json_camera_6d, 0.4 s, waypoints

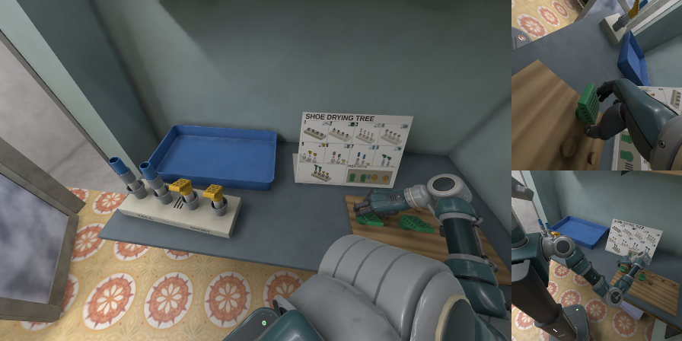R 402 153 650, 1 50 87, -99 -10 8, 61, tips 15 9 124, 23 85 125, 6 84 125, -10 40 66, -21 40 59. Base. Head -37 48. Camera 1475, 0 -67 -75
{"arm": {"position": [0.402, 0.153, 0.650], "rotation": [-0.125, 0.860, -0.494, -0.992, -0.101, 0.075], "gripper": 0.061, "thumb": [0.015, 0.009, 0.124], "index": [0.023, 0.085, 0.125], "middle": [0.006, 0.084, 0.125], "ring": [-0.010, 0.040, 0.066], "little": [-0.021, 0.040, 0.059]}, "base": [0.000, 0.000, 0.000], "head": [-0.644, 0.840]}

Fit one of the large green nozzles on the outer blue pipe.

{"arm": {"position": [0.402, 0.162, 0.660], "rotation": [-0.124, 0.861, -0.493, -0.992, -0.099, 0.076], "gripper": 0.061, "thumb": [0.014, 0.009, 0.124], "index": [0.023, 0.085, 0.125], "middle": [0.006, 0.084, 0.125], "ring": [-0.010, 0.040, 0.066], "little": [-0.021, 0.040, 0.059]}, "base": [0.000, 0.000, -0.001], "head": [-0.644, 0.840]}
